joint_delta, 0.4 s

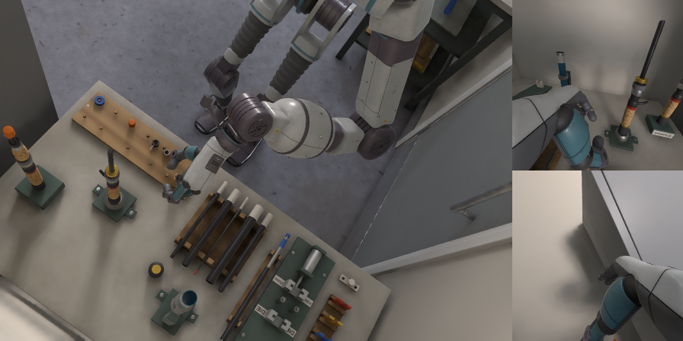R joints 90 62 -21 137 -121 78 -73, 585 -191 1483, 54 73 -43, 84 -48 25, 119, tips 21 -14 152, 30 130 154, 6 130 155. L joints 26 26 -24 130 1 -76 81, 617 107 884, 34 -48 -81, -84 -55 -3, 20, tips 24 -30 133, 25 -86 135, 9 -54 93. Torso joints 486. Camera 930 294 1957, -41 -4 -91, -62 74 25

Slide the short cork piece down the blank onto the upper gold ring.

R500500500500499500500500t500500500 L341537546474482747553499t500500500i500500500m500500500
